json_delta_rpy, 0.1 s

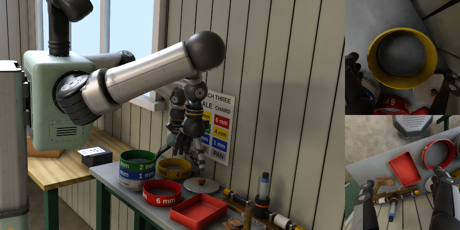R 457 -165 240, 0 0 -100, 0 100 0, 126, tips 0 -75 145, 23 74 147, 0 74 147, -23 74 147. L 595 220 54, -1 0 -100, 86 -50 -1, 126, tips 0 96 131, 23 -93 134, 0 -94 134, -23 -94 134. Base. Camera -155 -1244 720, 43 87 -26, 90 -43 6

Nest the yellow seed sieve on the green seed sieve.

{"left": {"position": {"x": -0.3, "y": -0.3, "z": -3.7}, "thumb": {"thumb_x": 0.0, "thumb_y": -3.8, "thumb_z": 2.1}, "index": {"index_x": 0.0, "index_y": 3.8, "index_z": 2.3}, "middle": {"middle_x": 0.0, "middle_y": 3.3, "middle_z": 2.6}, "ring": {"ring_x": 0.0, "ring_y": 3.3, "ring_z": 2.3}}}
